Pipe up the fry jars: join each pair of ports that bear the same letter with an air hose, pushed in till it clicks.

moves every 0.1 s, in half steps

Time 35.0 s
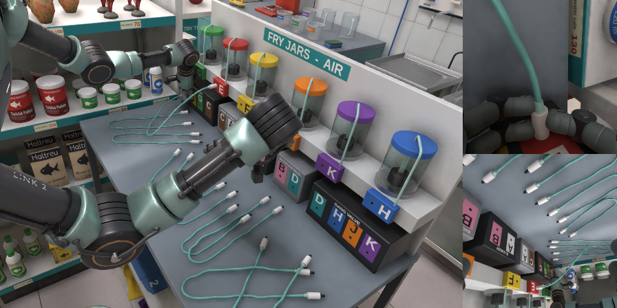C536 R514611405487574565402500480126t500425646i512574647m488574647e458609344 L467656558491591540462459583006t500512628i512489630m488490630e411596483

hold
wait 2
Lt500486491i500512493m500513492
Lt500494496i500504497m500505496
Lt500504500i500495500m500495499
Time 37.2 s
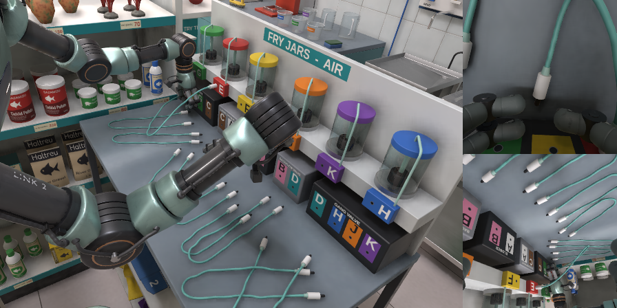C536 R514611405487574565402500480126t500425646i512574647m488574647e458609344 L472657541506600506443499582023t500520630i512480631m488480630e408596485

hold
hold
hold
L495498494500510500500t500503500i500498500m500498500
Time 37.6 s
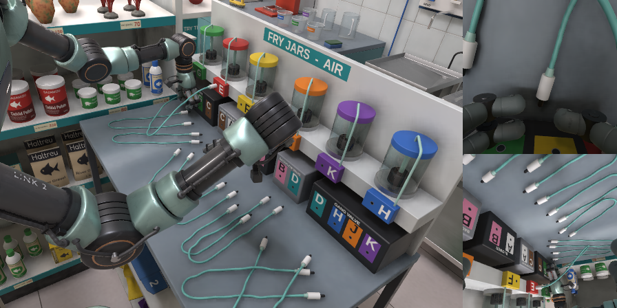C536 R514611405487574565402500480126t500425646i512574647m488574647e458609344 L472657540507600505443500582023t500520630i512480631m488480630e407596486

L491500491499520503500
L490500489495528504500
L490500489496532506500
L489502487496532506500
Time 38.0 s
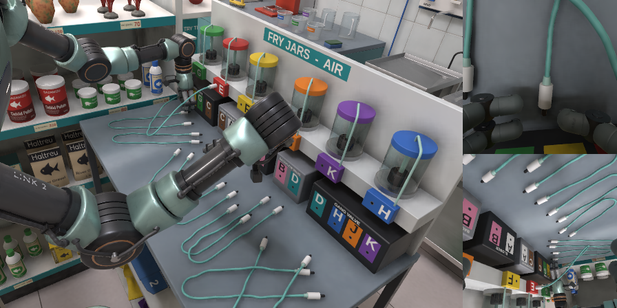C536 R514611405487575565402500480126t500425646i512574647m488574647e458609344 L471658538504600501462500593028t500523630i512478631m488478630e407596486

L489506487496530506500
L490516489495526504500
L491524491497520504500
L495524494499512503500
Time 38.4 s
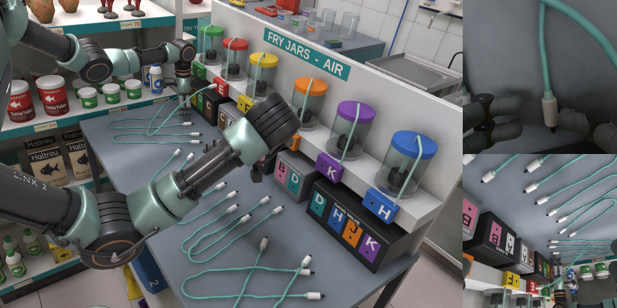C536 R514611405487575565402500480126t500425646i512574647m488574647e458609344 L469662537500600498479502598028t500523630i512478631m488478630e409596485

L497518495
L497510495
L497504495
L498506496
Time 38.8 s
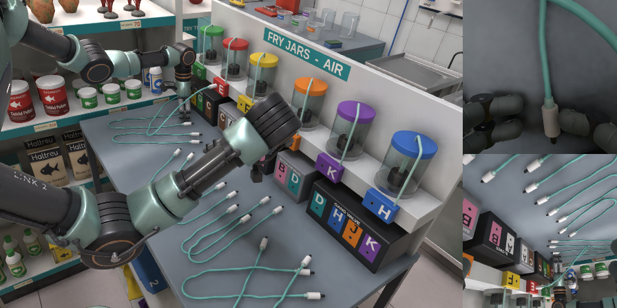C536 R514611405487574565402500480126t500425646i512574647m488574647e458609344 L469665536500600498480502598028t500523630i512478631m488478630e409596484

L498510496
L498506496
hold
hold
Lt500494500i500505500m500505500
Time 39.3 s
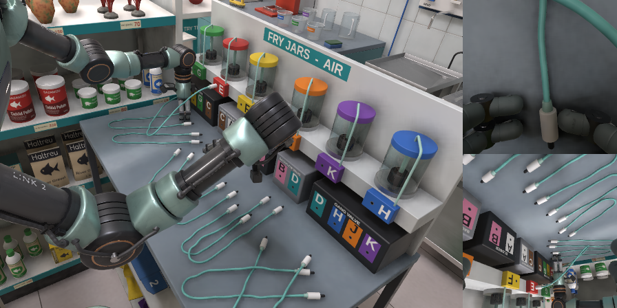C536 R514611405487574565402500480126t500425646i512574647m488574647e458609344 L469666536500600498480502598027t500523629i512478630m488478630e410596484

hold
Li500505500m500505500
Li500505500m500505500
Lt500498501
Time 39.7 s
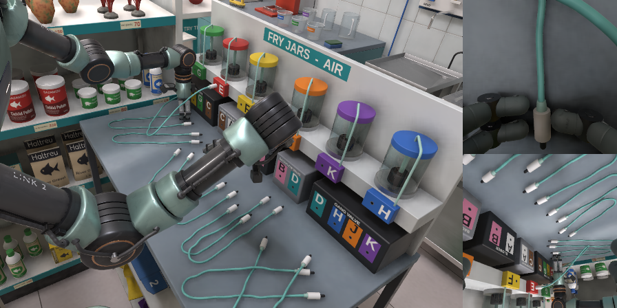C536 R514611405487574565402500480126t500425646i512574647m488574647e458609344 L469666536500600498480502598016t500517629i512484630m488484630e410596484

Lt500498501i500505501m500505501
Lt500497500i500505500m500504500
Lt500497500i500505500m500505500
L498502496t500501500i500505500m500501500
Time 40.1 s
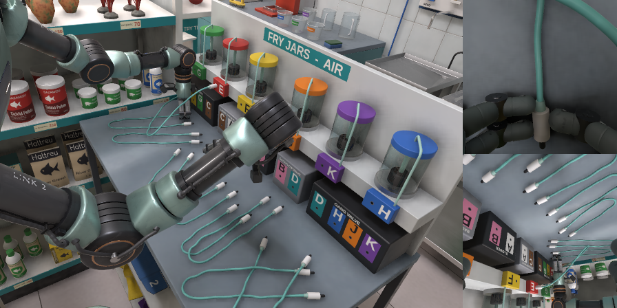C536 R514611405487574565402500480126t500425646i512574647m488574647e458609344 L469666536500600498480502598010t500516629i512489631m488488631e410596484

Lt500495497i500504497m500504497
Lt500488493i500508494m500509494
Lt500483489i500512492m500513492
L497492499503498501500i500513493m500513493
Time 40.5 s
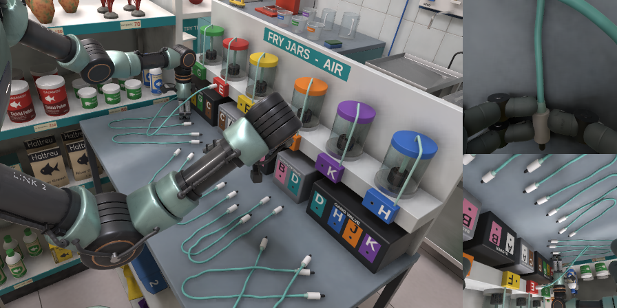C536 R514611405487574565402500480126t500425646i512574647m488574647e458609344 L469666536500600498480502598006t500514628i512490629m488490629e410596484

L497476499505496502500t500485491
L495464504511492504500m500514493
L494466510519484507500t500485491i500513493
L494474512523480511500
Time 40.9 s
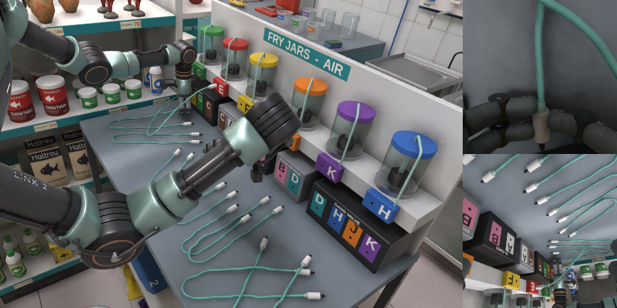C536 R514611405487575565402500480126t500425646i512574647m488574647e458609344 L468661538497600506473493596006t500513628i512491630m488490630e408598484

L494480512523480511500
L497484512523480511500
L498486514525478510500
L503488516522482509500
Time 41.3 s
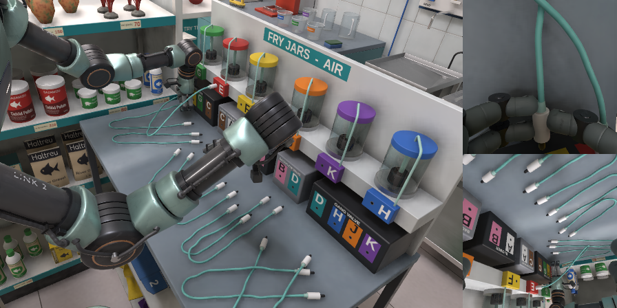C536 R514611405487575565402500480126t500425646i512574647m488574647e458609344 L467658542486596523460474588006t500513628i512491630m488490630e411598481

L510490515514488507500
L509494509509494505500
L504496503
hold
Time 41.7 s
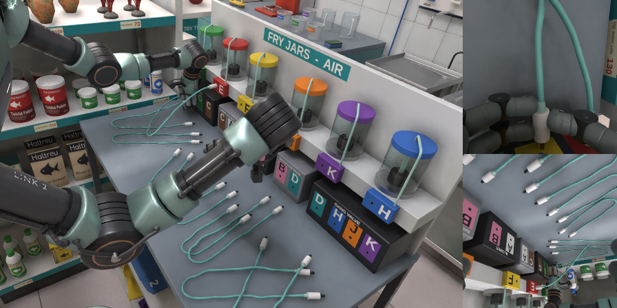C536 R514611405487574565402500480126t500425646i512574647m488574647e458609344 L469657545481594529456466583006t500513628i512491630m488490630e416596480

hold
hold
L500494496
L505492496
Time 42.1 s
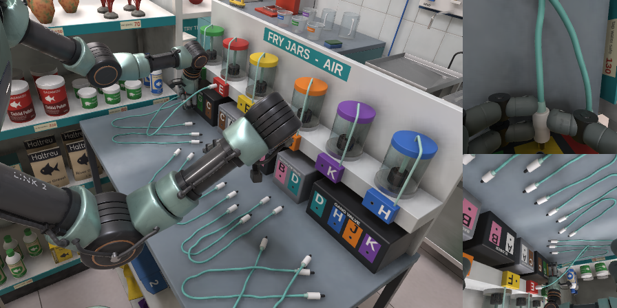C536 R514611405487574565402500480126t500425646i512574647m488574647e458609344 L469657545481594529456466583006t500513628i512491630m488490630e416596480

L507494497
L506496499
L505498502
L508496503
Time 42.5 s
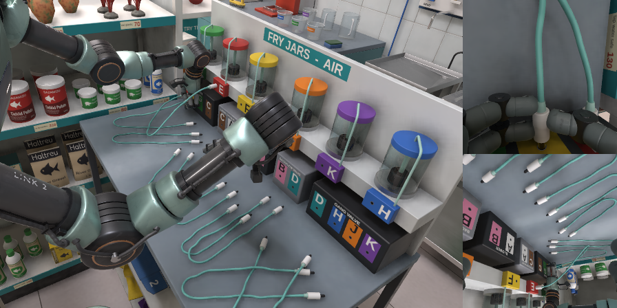C536 R514611405487574565402500480126t500425646i512574647m488574647e458609344 L471657545481594529456466583006t500513628i512491630m488490630e419594480

L511496504
L515494508499500498500
L519494511
L520494510
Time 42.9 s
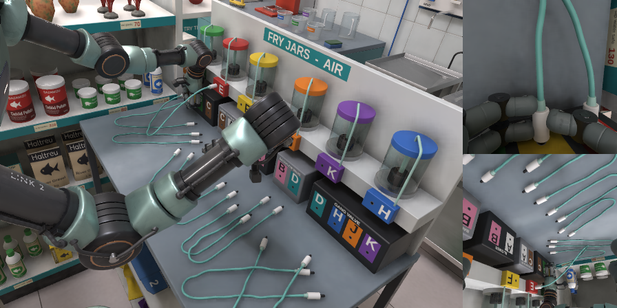C536 R514610405487574566402500480126t500425646i512574647m488574647e458609345 L472657546480594528456466583006t500513628i512490630m488490630e423589480

L524490513
L527490516t500484490i500514491m500515492
hold
L520488510
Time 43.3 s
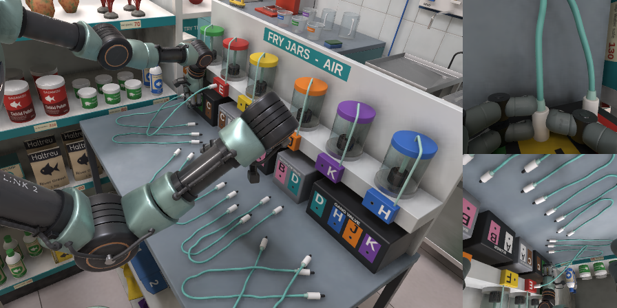C536 R513610404487574566402501480126t500425646i512574647m488574647e458609344 L473657547482594529456466583006t500513628i512490630m488490630e427583481

hold
hold
L507496505
L498498501
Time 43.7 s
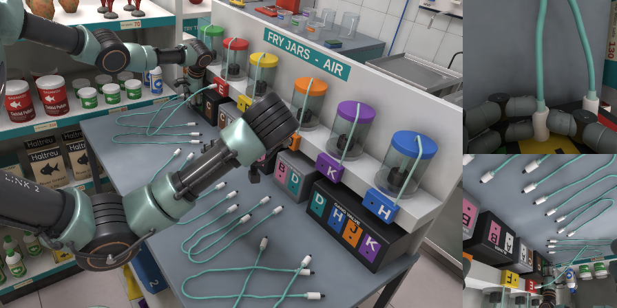C536 R513610404487574566402500480126t500425646i512574647m488574647e458609344 L473657547483594530456466583006t500513628i512490630m488490630e425586480

L496500500
L496500497
hold
hold
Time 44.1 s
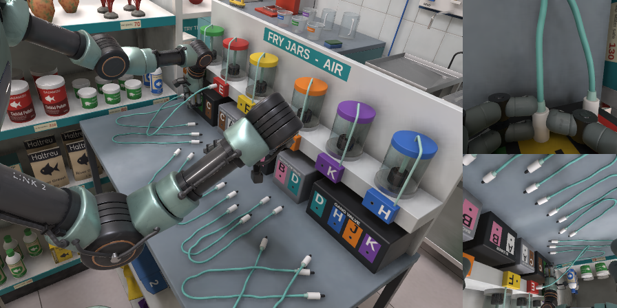C536 R514611405487574565402500480126t500425646i512574647m488574647e459609344 L473657547482594529456466583006t500513628i512491630m488490630e422590480

hold
hold
Li500514493
Lt500489494i500508495m500509495
Lt500499499i500498499m500499499
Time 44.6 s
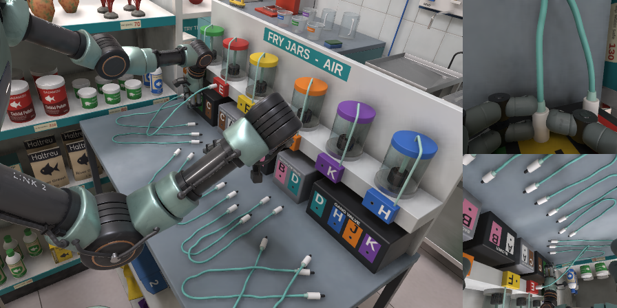C536 R514611405487574565402500480126t500425646i512574647m488574647e458609344 L473657547482594529456466583006t500513628i512490630m488490630e423590480

Lt500507502i500491500m500492500
Lt500508502i500490500m500491500
Lt500508502i500491501m500491501
Lt500503501i500496501m500496501
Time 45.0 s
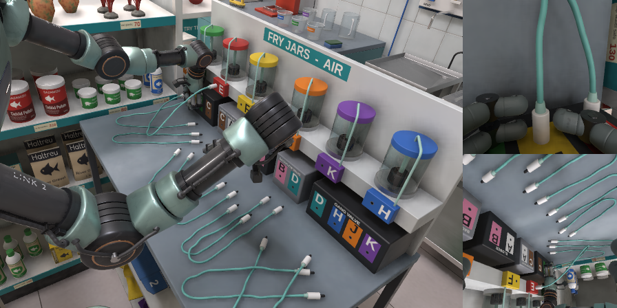C536 R514611405487574565402500480126t500425646i512574647m488574647e458609344 L473657547482594529456466583022t500521630i512481630m488481630e422590480

Lt500500499i500499500m500499500
L496492497t500499499i500501500m500501500
L497474490
L497454484499500498500
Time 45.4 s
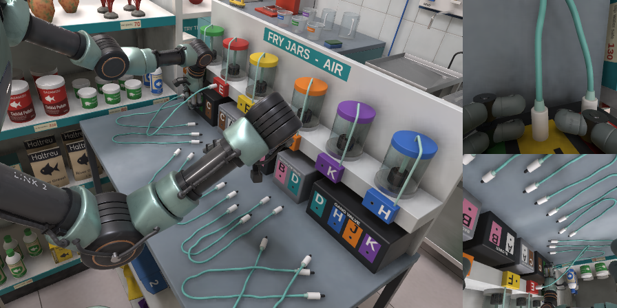C536 R514611405487574565402500480126t500425646i512574647m488574647e458609344 L473655546482594529456466583023t500521629i512480630m488480631e421591480

L485442478500500496500
L474436477501502493500
L466434476500504491500
L460426472499504489500
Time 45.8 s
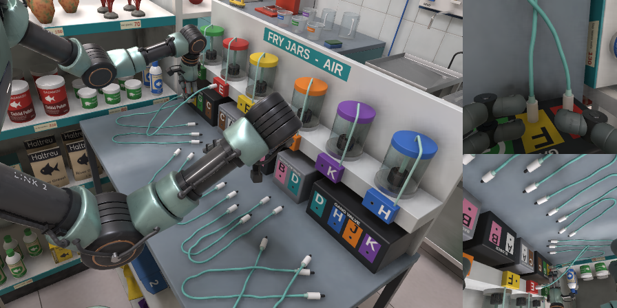C536 R514610405487574565402500480126t500425646i512574647m488574647e458609344 L469642542487595530456468584023t500521629i512481630m488480631e410598482

L456416468501504488500
L458412458500506487500
L467414445500506482500
L496436427501506479500
